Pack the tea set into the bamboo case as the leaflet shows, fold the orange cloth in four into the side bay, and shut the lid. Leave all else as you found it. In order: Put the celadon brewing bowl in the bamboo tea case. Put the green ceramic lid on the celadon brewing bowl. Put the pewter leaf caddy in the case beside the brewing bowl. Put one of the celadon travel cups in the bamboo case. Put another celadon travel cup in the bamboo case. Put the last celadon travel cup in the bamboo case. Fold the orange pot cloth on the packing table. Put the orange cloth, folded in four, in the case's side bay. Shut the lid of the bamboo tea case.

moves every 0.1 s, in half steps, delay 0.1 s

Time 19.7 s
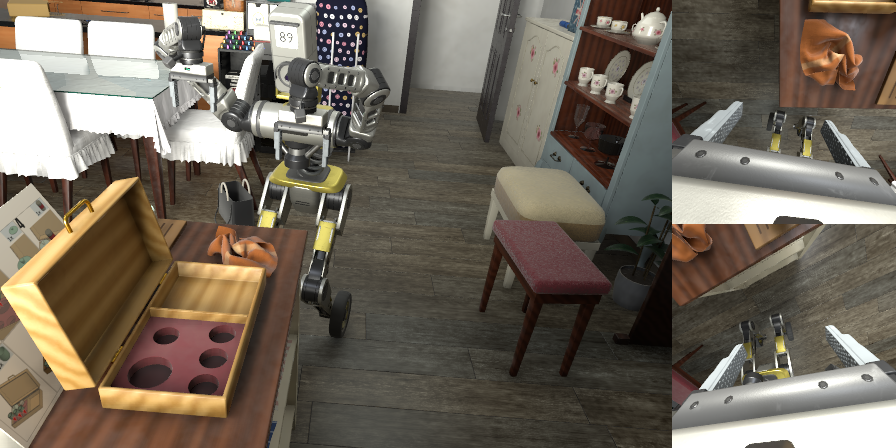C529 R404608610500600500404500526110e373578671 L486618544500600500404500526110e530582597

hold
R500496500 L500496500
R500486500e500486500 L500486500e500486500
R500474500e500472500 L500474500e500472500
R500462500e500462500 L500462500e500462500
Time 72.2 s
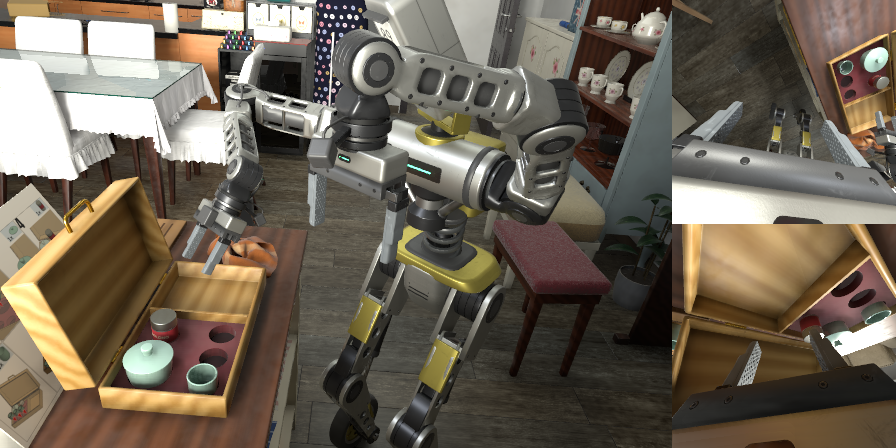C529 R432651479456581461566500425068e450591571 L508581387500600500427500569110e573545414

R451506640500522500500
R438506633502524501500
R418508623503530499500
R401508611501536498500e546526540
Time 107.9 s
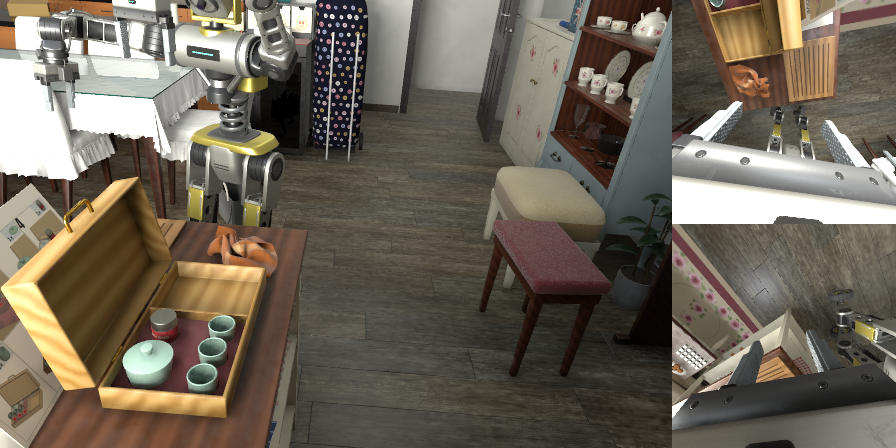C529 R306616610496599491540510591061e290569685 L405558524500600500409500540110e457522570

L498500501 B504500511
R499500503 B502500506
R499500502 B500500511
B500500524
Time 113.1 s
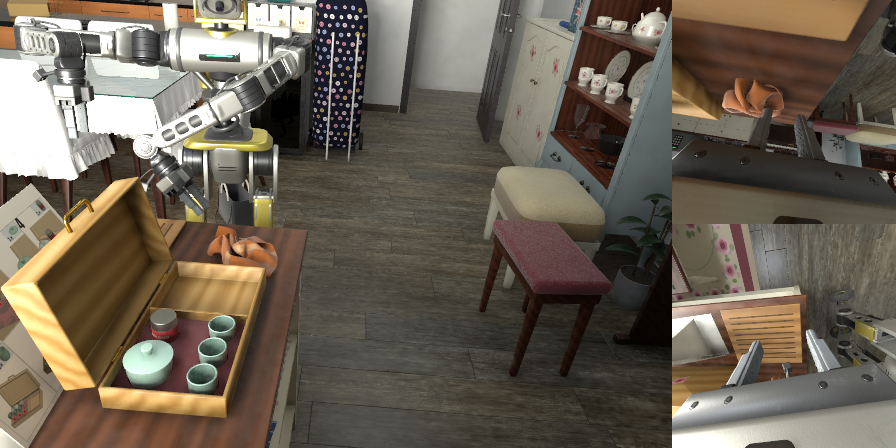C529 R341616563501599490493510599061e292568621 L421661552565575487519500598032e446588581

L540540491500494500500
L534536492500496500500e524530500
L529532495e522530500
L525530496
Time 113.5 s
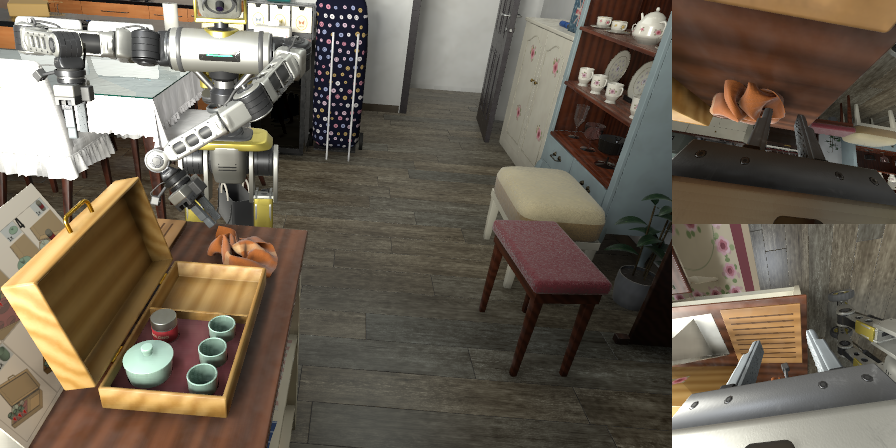C529 R341616563501599490493510599061e292568621 L429670551565575490515500599032e450593580

L523528496
L521524497500500500468
L514514498
hold
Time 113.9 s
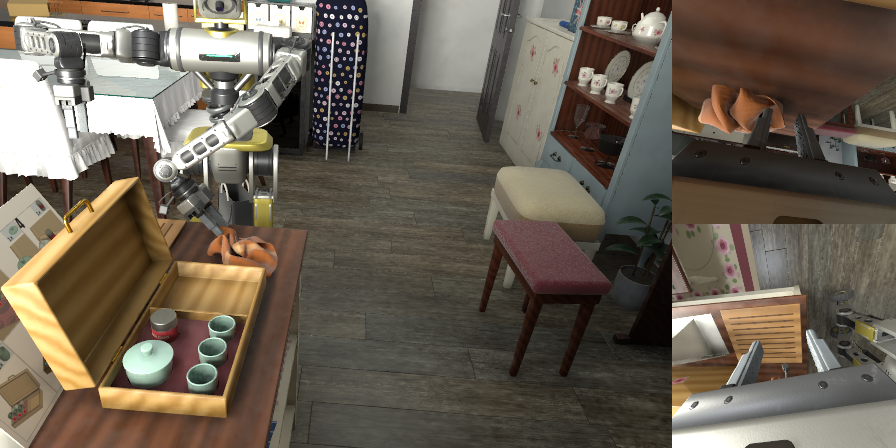C529 R341616563501599490493510599061e292568621 L434675550565575490515500599002e454597580

hold
L502496498
L518476489501502504500
L534454477505502509500
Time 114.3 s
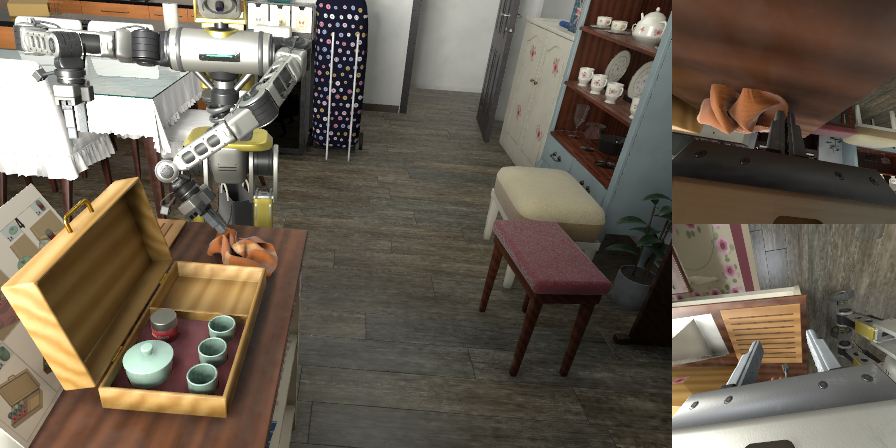C529 R340616563501599490493510599061e292568621 L435673549564576490516500599002e457595579

L543438473507502517500
L545432473510504524500
L545428471513508531500
L545428471515508533500
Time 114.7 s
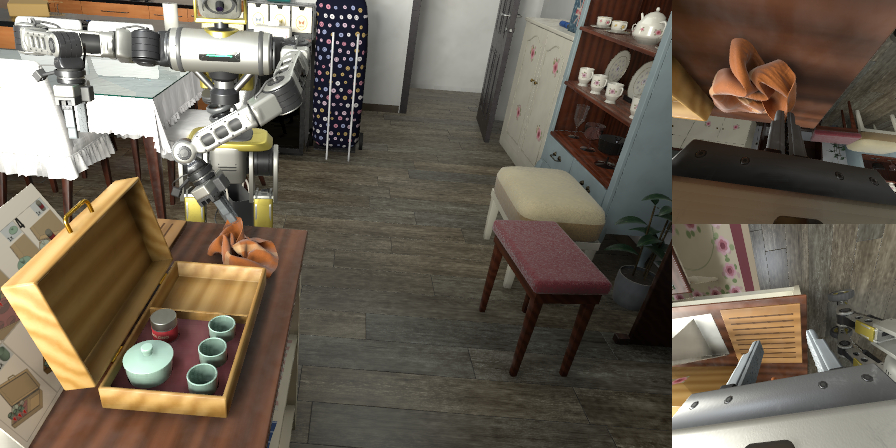C529 R341616563501599490493510599061e292568621 L443661544553585493519497598002e471585575

L543424473514508535500
L537422476512508535500
L532418481511508532500
L527418484511508530500
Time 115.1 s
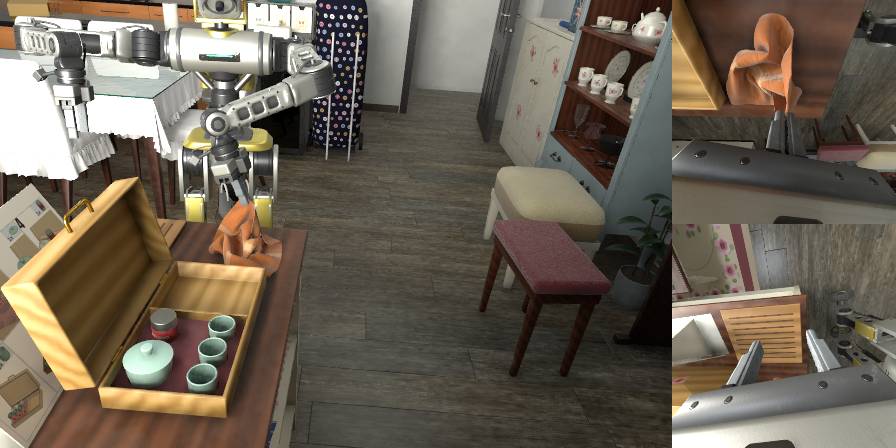C529 R341616563501599490493510599061e292568621 L453642538526596499527493596002e496572577

L521416485509508528500
L518416489509506528500
L516416491507506528500
L514414492508506526500
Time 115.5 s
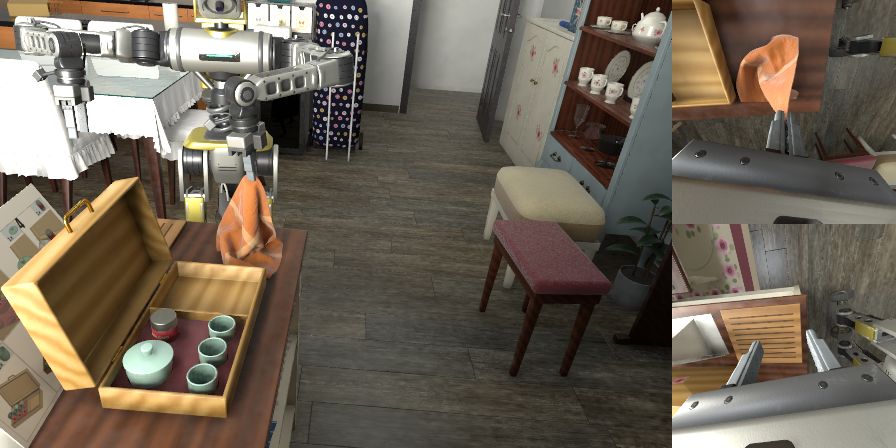C529 R341616563501599490493510599061e292568621 L456626536508600504532493594002e505568581

L511412494508508526500
L509412493508508526500
L509414493508506526500
L509412493506506525500
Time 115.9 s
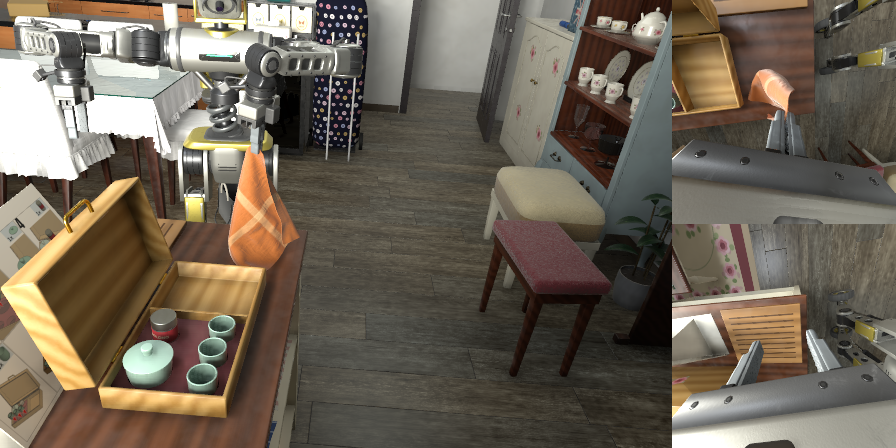C529 R341616563501599490493510599061e292568621 L459607534489599510539495592002e510563584

L507412495506508525500
L507414497504512523500
L506436501498526514500
L508462503491542507500
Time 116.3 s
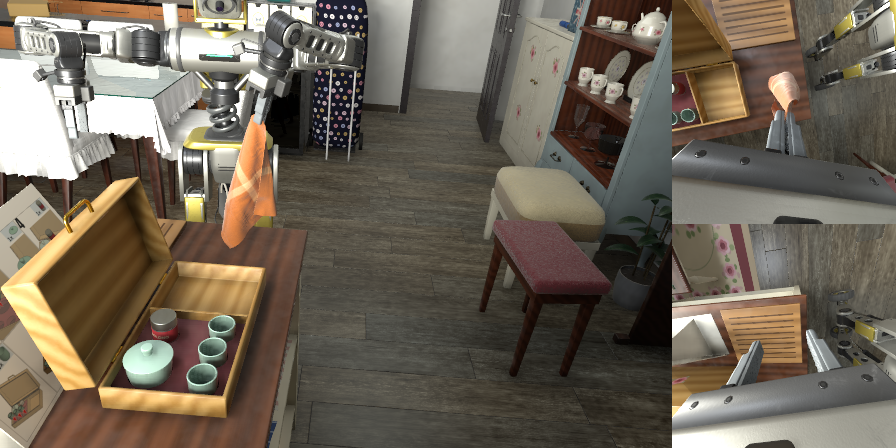C529 R341616563501599490493510599061e292568621 L461589533472595514546500589002e510558585

L509484506486552500500
L511496504484554497500e499480504
L511500504485556495500e499476506
L511500504487556496500
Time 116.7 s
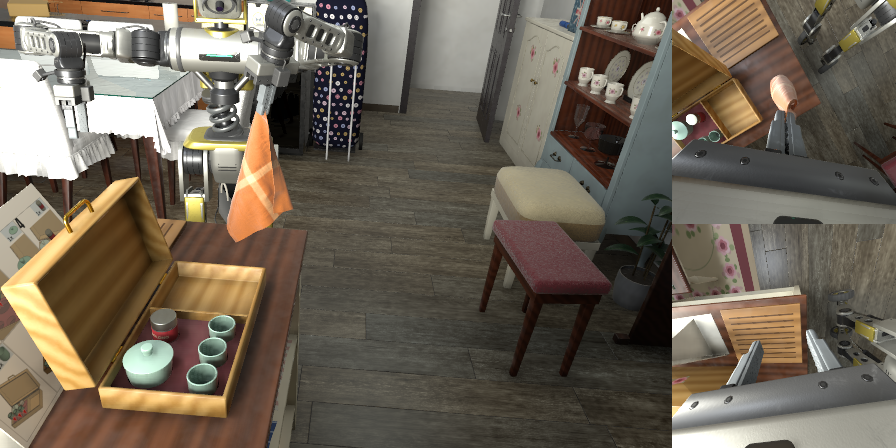C529 R341616563501599490493510599061e292568621 L463585534478597514576508565002e509555585

L510500504489556494500e497490504
L510502504489556494500e497482504
L510500504489556494500e499482506
L511500504491556494500e499480506
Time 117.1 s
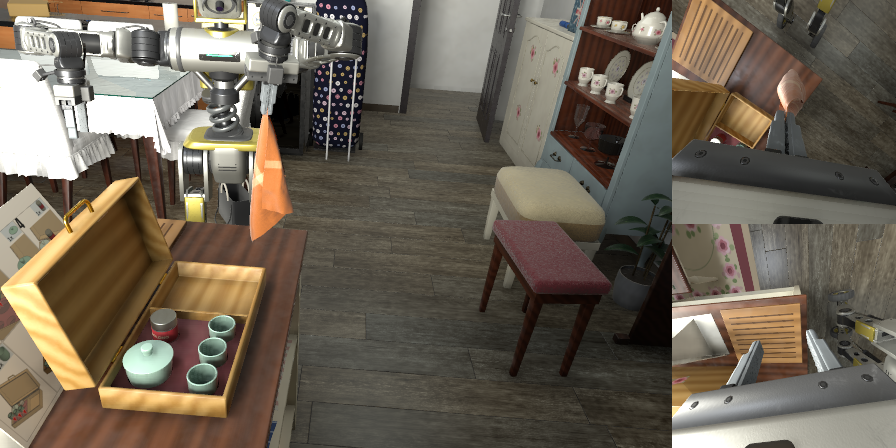C529 R341616563501599490493510599061e292568621 L465586535488598513596508528002e509551586

L511500504493556495500e497484504
L510500504495556495500e497482506
L510500504495558495500e497482506
L510500504497558493500e497488504
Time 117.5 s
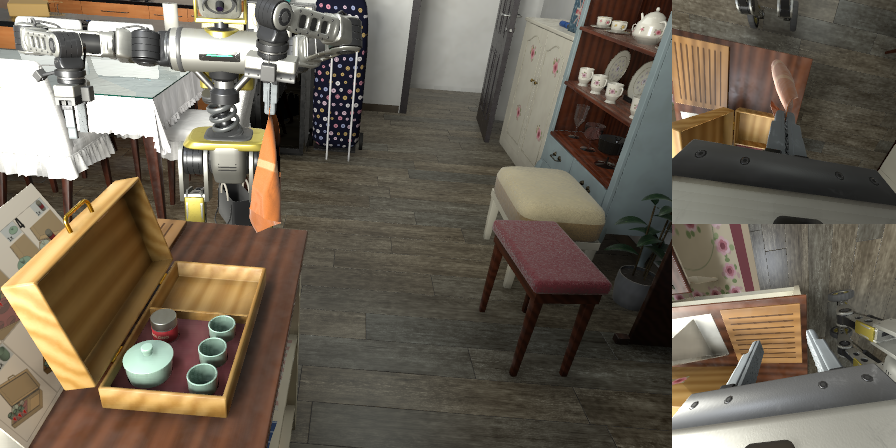C529 R341616563501599490493510599061e292568621 L467586536497599511599505486002e509548587

L511500504497556493500e499490504
L510500502497552493500e499484508
L506500501499532496500e497486506
hold
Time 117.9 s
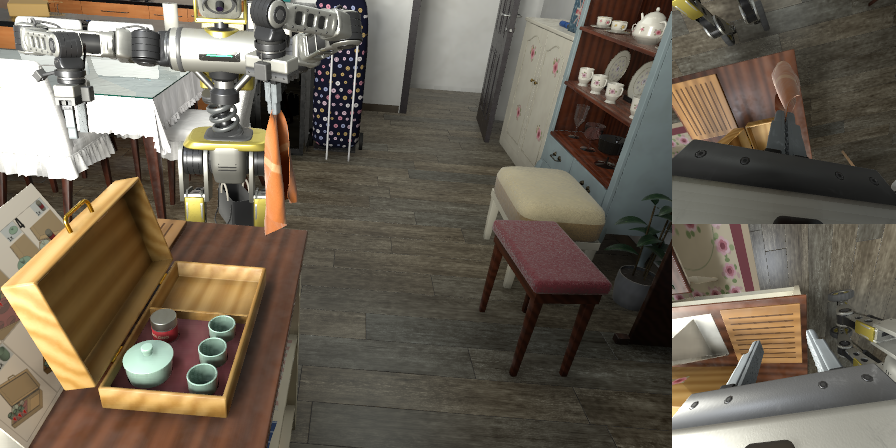C529 R341616563501599490493510599061e292568621 L469586536505600508586500449002e508545589

hold
hold
hold
hold
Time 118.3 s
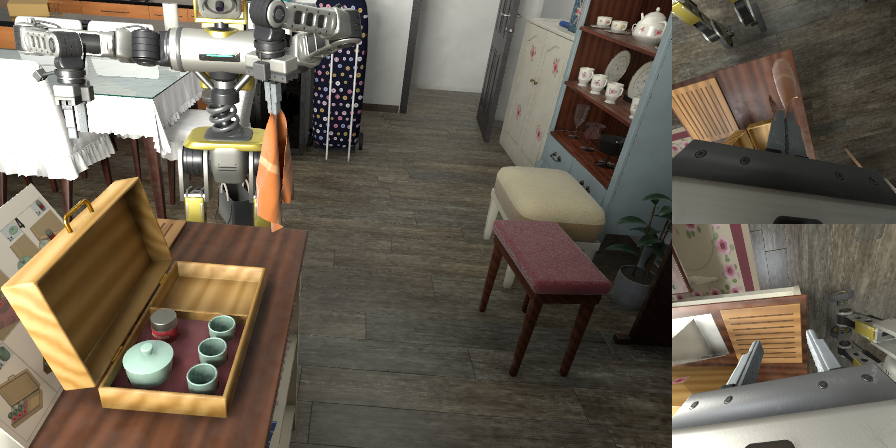C529 R341616563501599490493510599061e292568621 L469586536506599509585500448002e508544589

hold
hold
hold
hold
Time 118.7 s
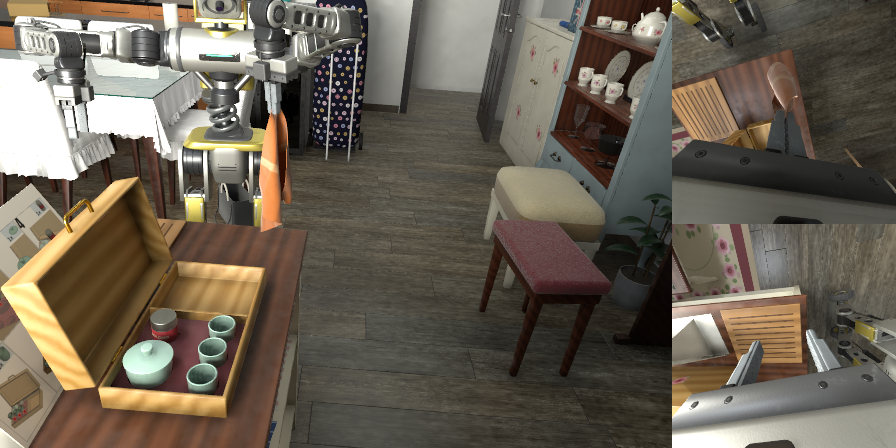C529 R341616563501599490493510599061e292568621 L469586536506599509585500448002e508544589

hold
hold
L500500500500502500500
hold
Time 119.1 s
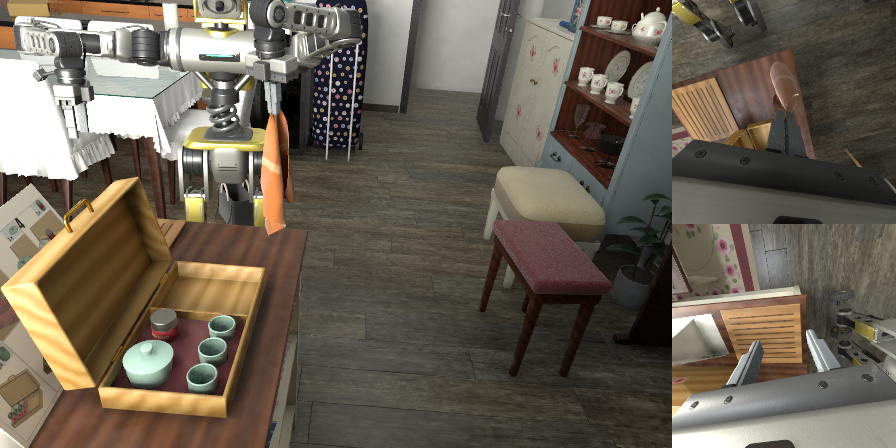C529 R341616563501599490493510599061e292568621 L469586536506599509585500448002e508544589

hold
hold
hold
hold
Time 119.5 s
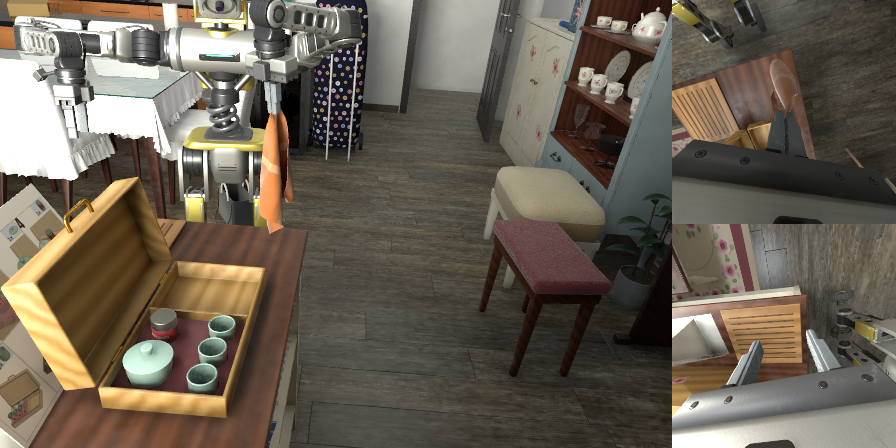C529 R341616563501599490493510599061e292568621 L469586536506599509585500447002e508544589

hold
hold
hold
hold
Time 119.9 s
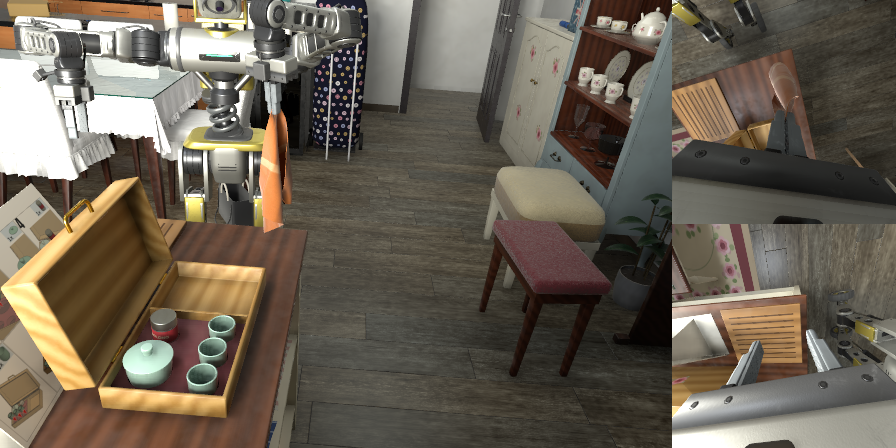C529 R341616563501599490493510599061e292568621 L469586536506599509585500448002e508544589

hold
hold
hold
hold
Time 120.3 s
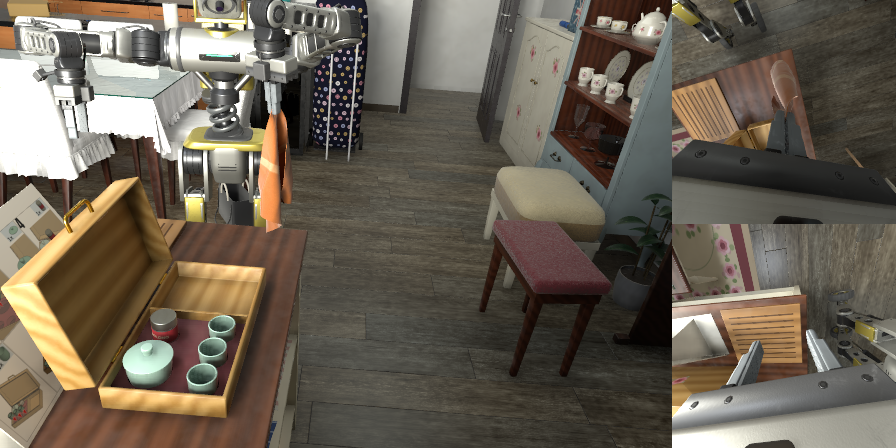C529 R341616563501599490493510599061e292568621 L469586536506599509585500448002e508544589

hold
hold
hold
hold
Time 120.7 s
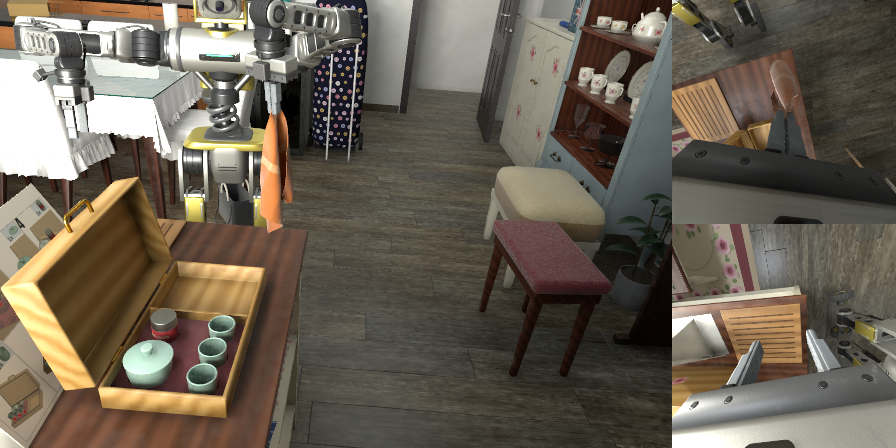C529 R341616563501599490493510599061e292568621 L469586536506599509585500448002e508544589

hold
hold
hold
hold
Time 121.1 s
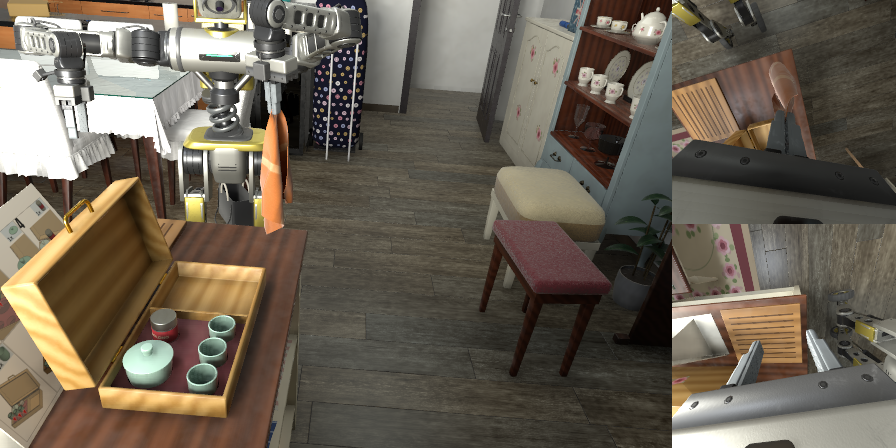C529 R341616563501599490493510599061e292568621 L469586536506599509585500448002e508544589

hold
hold
hold
hold
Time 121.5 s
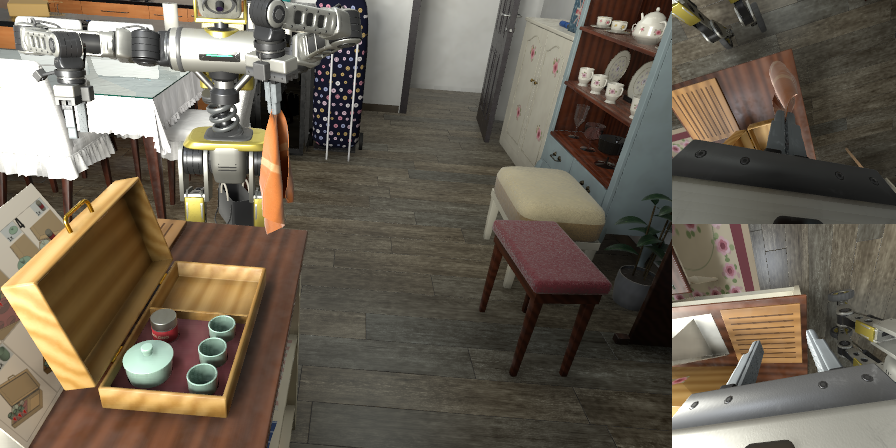C529 R341616563501599490493510599061e292568621 L469586536506599509585500448002e508544589

hold
hold
hold
hold
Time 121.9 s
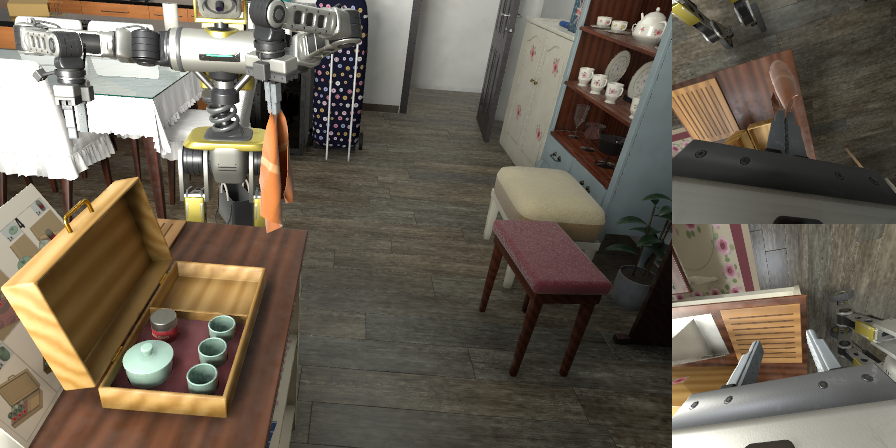C529 R341616563501599490493510599061e292568621 L469586536506599509585500448002e508544589

hold
hold
hold
hold
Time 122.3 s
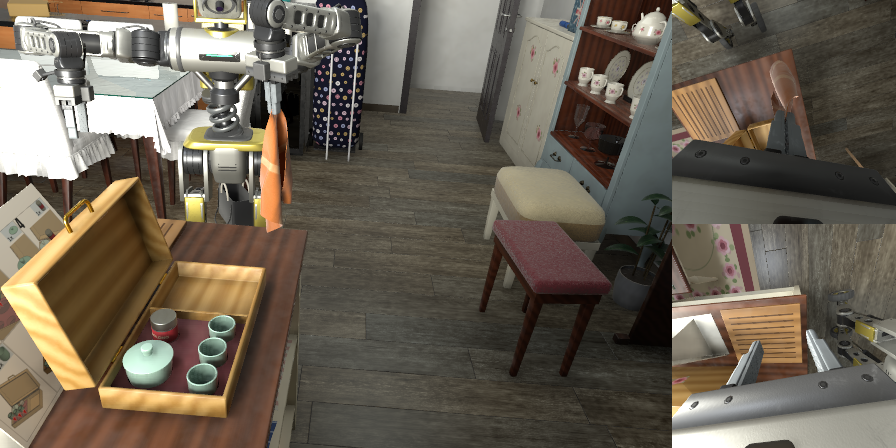C529 R341616563501599490493510599061e292568621 L469586536506599509585500448002e508544589

hold
hold
hold
hold
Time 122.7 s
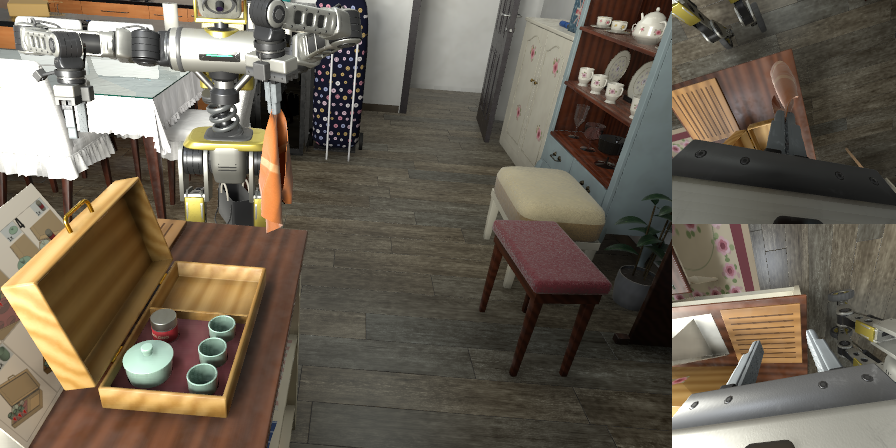C529 R341616563501599490493510599061e292568621 L469586536506599509585500448002e508544589

hold
hold
hold
hold
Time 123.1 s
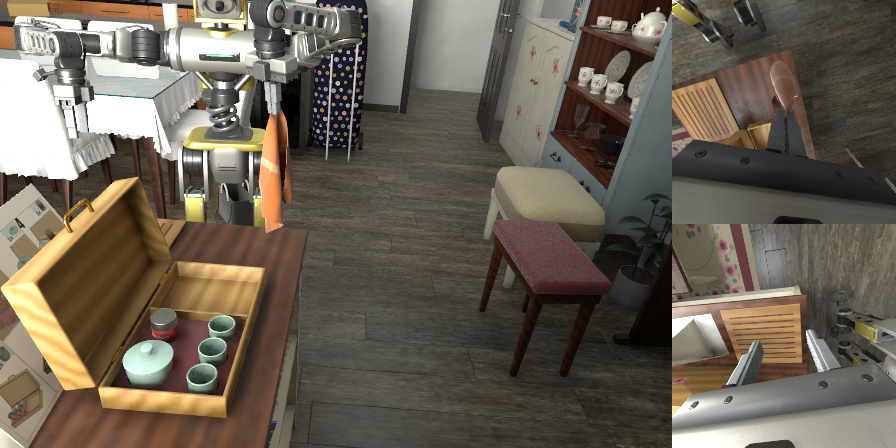C529 R341616563501599490493510599061e292568621 L469586536506599509585500448002e508544589

hold
hold
hold
hold
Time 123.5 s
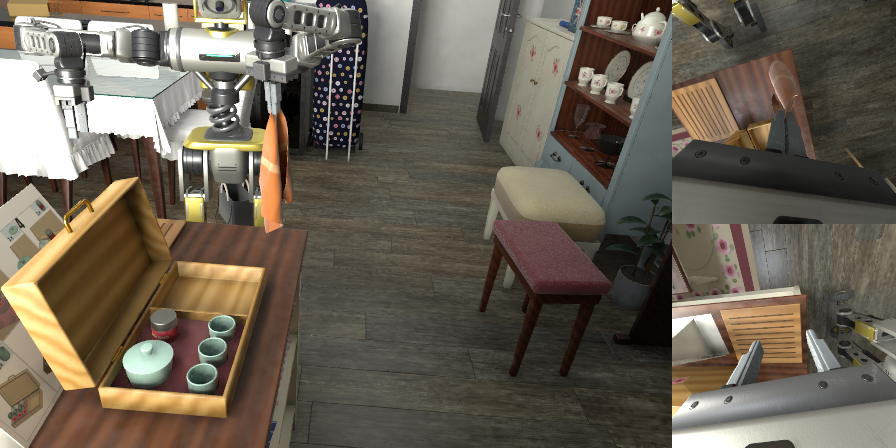C529 R341616563501599490493510599061e292568621 L469586536506599509585500448002e508544589

hold
hold
hold
hold
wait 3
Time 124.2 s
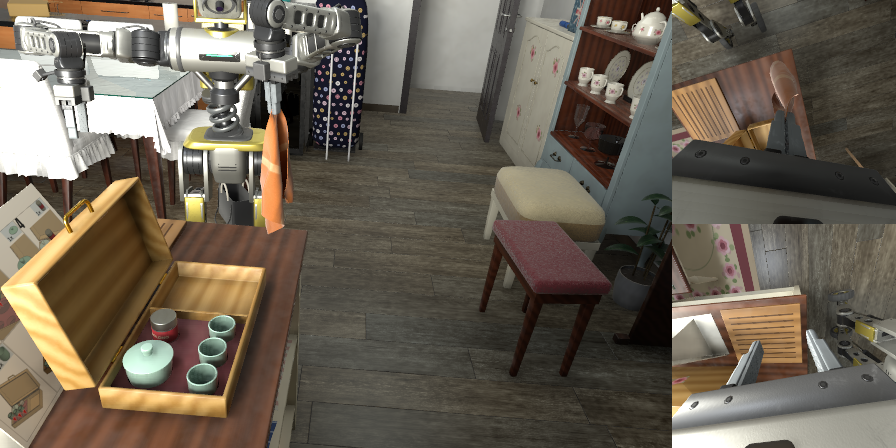C529 R341616563501599490493510599061e292568621 L469586536506599509585500448002e508544589

hold
hold
hold
hold
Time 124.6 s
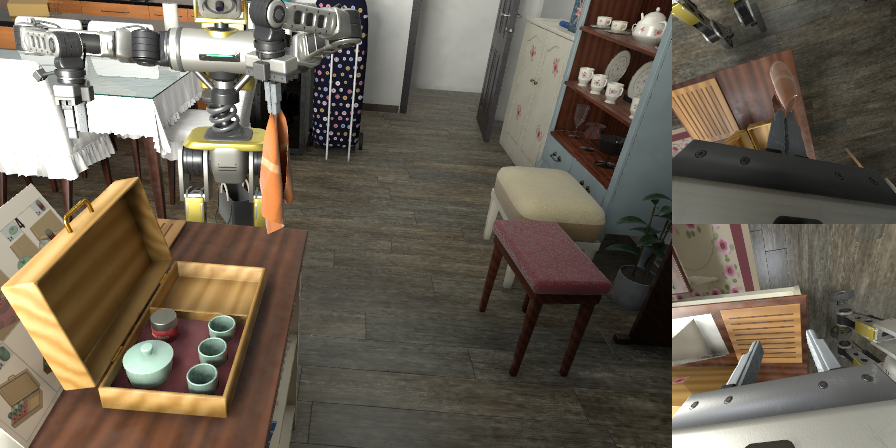C529 R341616563501599490493510599061e292568621 L469586536506599509585500448002e508544589

hold
hold
hold
hold
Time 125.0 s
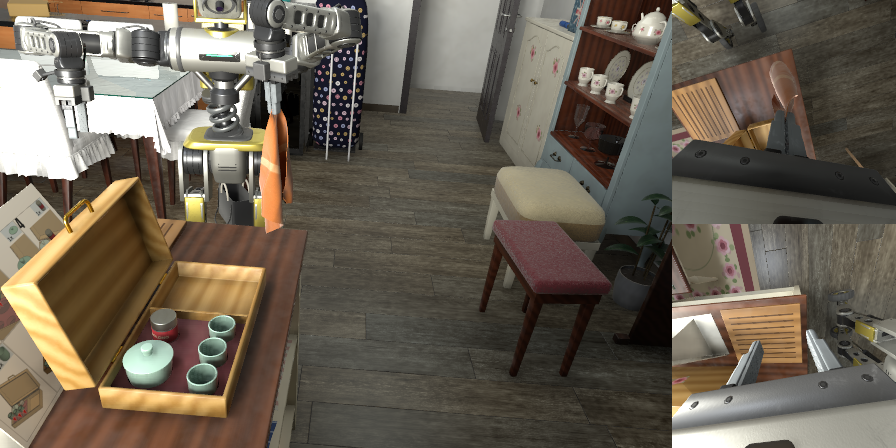C529 R341616563501599490493510599061e292568621 L469586536506599509585500448002e508544589

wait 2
R541506497497508491497
R582512494495518481494
R605516492494522477500
R607516490492524474497
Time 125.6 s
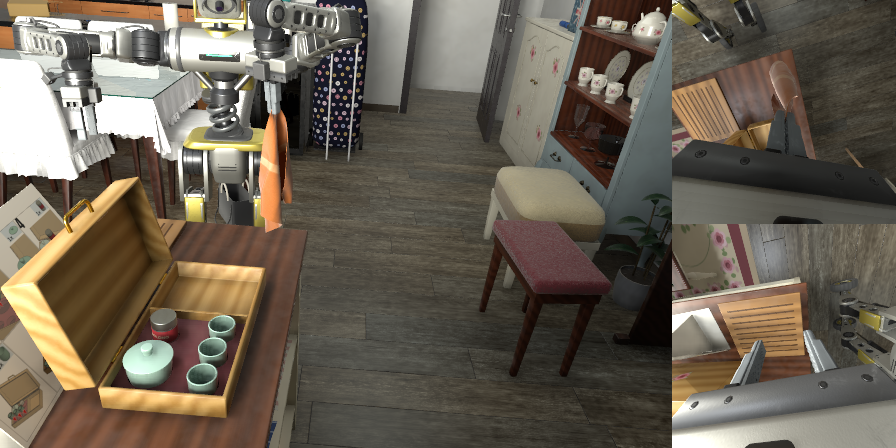C529 R349617562506599488500512599055e293567618 L469586536506599509585500448002e508544589

R610516488492524474500
R612514489492524474496
R612514489493526472500
R610516488493526472497
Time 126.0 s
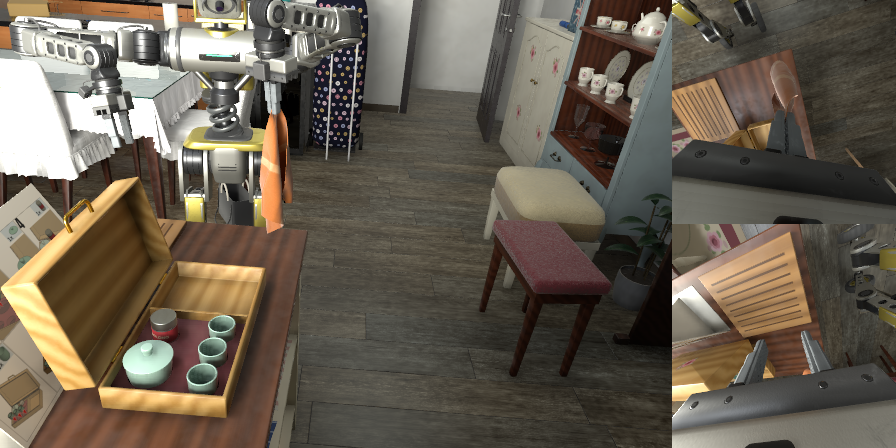C529 R375621559523595479523516596048e300566603 L469586536506599509585500448002e508544589

R610514488493524472500e543500436
R610514488491524472497e550502435
R608514488491526472500
R608514488493526472496
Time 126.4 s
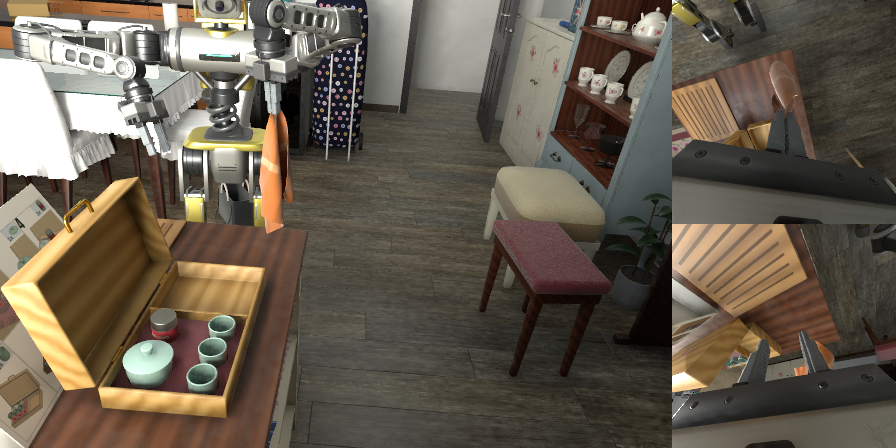C529 R399624557536588468543514589042e311567588 L469586536506599508585500448002e508544589

R608512486493526472500
R608512486490526474497
R608512486490526474500e591548444
R606512486492524474497e595548453
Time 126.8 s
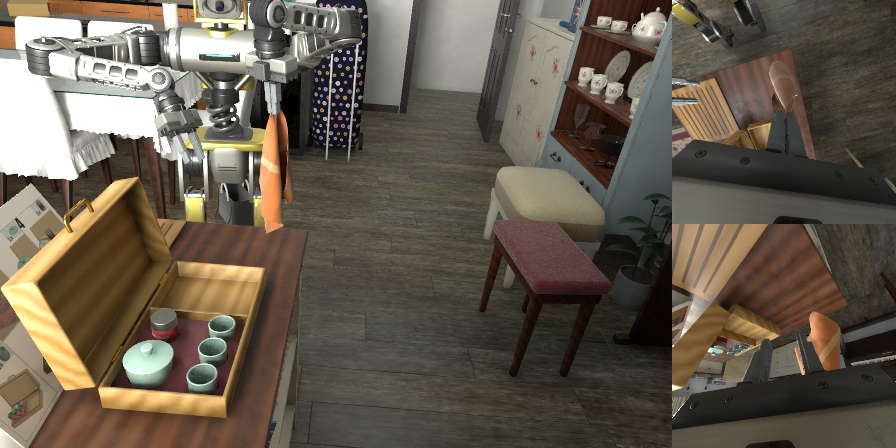C529 R419627555544579458559509580035e323573578 L469586536506599509585500448002e508544589

R601514481492522476500e591554465
R593516475493520481500e588552474
R576516470494514485500e574536484
R557516465e554522491
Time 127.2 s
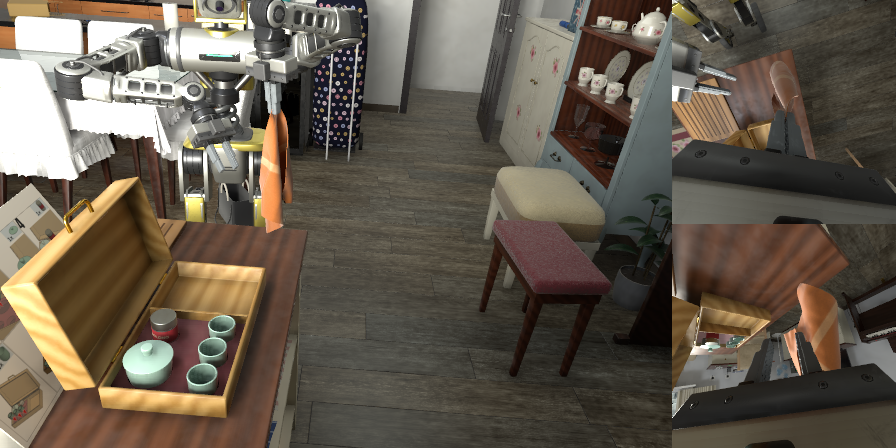C529 R441630551549569447572501569032e343584570 L469586536506599509585500448002e508544589

R541516460498502498500
R533516461
R520510475
R508504491498500500500
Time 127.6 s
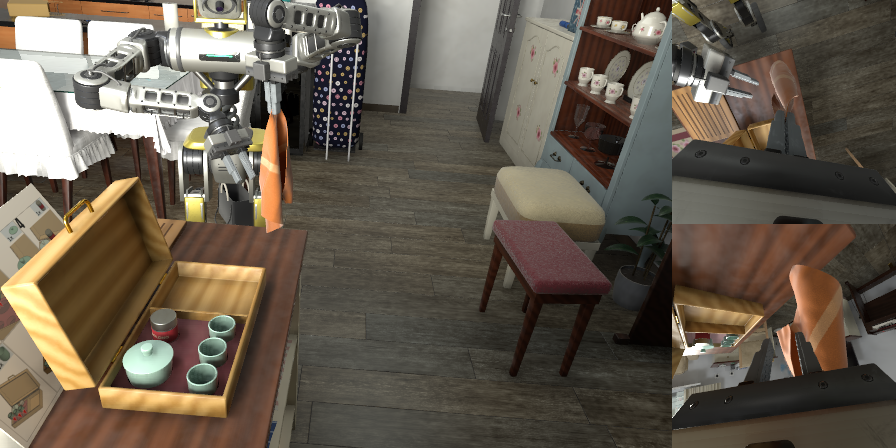C529 R452634543550567445575500567032e353588568 L469586536506599509585500448002e508544589

hold
hold
R511508482500506500500
R526514466500510500500
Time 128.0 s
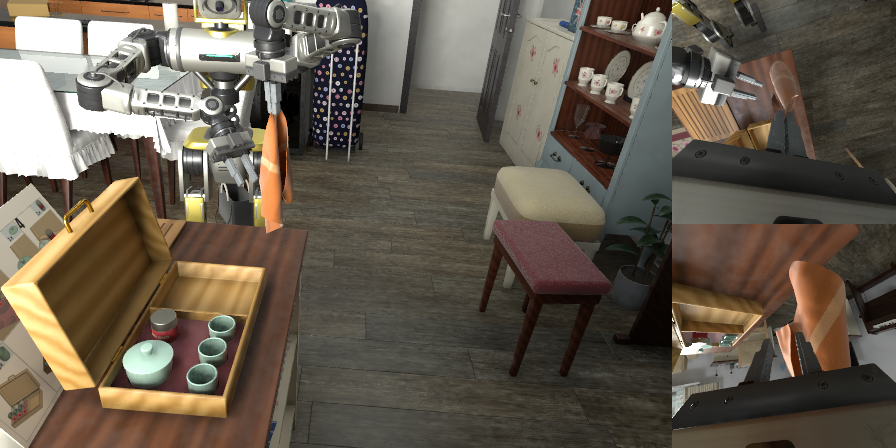C529 R452634543550566444575500567032e353588568 L469586536506599509585500448002e508544589

R531514463500508500500
R526510468500506500500
R521506471
R519504475
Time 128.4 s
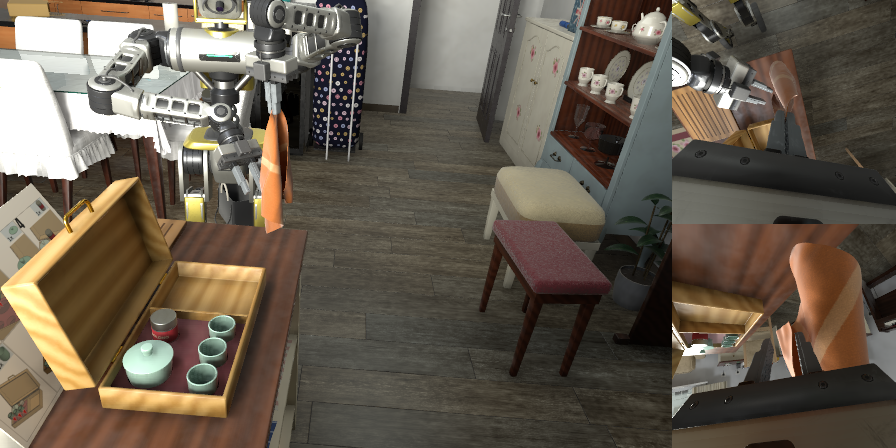C529 R458637535547566441578500562032e361590568 L469586536506599509585500448002e508544589

R519504475
R518502477500500500497e520494499
R513500486e514492498
hold
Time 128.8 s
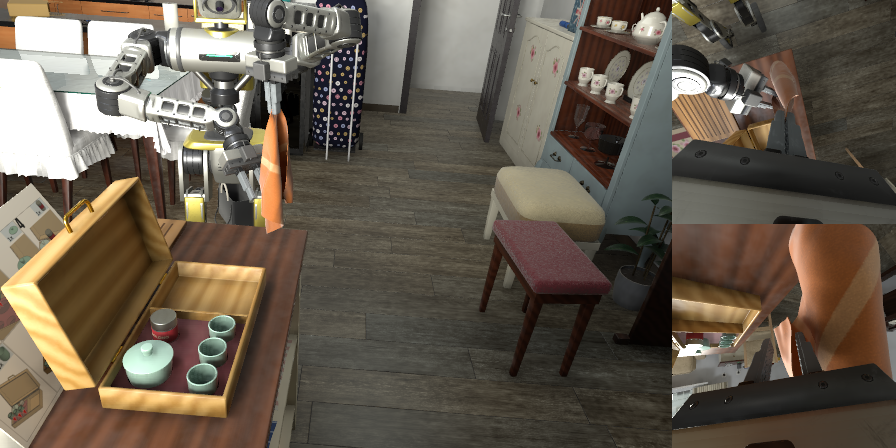C529 R462638530546566441579500562031e365590568 L469586536506599509585500447002e508544589

R498502500500500500497
R498500500
R500500500500500500497
hold
